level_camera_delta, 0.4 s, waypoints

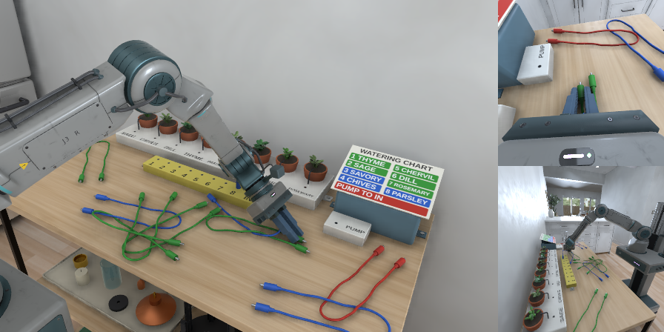R 132 609 726, 65 63 -43, -56 1 -83, 12. Base. Camera 625, 2 51 86, 100 -4 0

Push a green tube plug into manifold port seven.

R480447505512524514488 B500500500
